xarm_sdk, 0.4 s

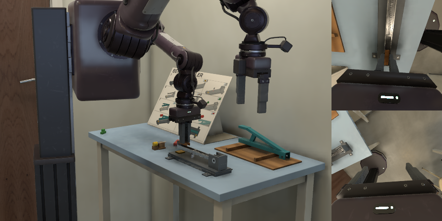R 376 -291 290, 0 0 -100, 0 -100 0, 110. L 350 173 72, 0 0 -100, -94 -34 0, 12. Base. Camera -126 -1305 506, 26 94 -21, 96 -26 0
right.set_servo_cartesian([375.7, -291.2, 290.0, -179.9, 0.1, 0.0])
right.set_gripper_position(850)
left.set_servo_cartesian([350.0, 173.5, 71.6, -180.0, 0.2, -70.3])
left.set_gripper_position(94)
base.move(0.0, 0.0, 0.0)

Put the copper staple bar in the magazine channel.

right.set_servo_cartesian([375.5, -291.0, 290.2, -179.9, 0.0, 0.0])
left.set_servo_cartesian([349.3, 174.7, 68.5, -180.0, 0.2, -70.3])
left.set_gripper_position(0)
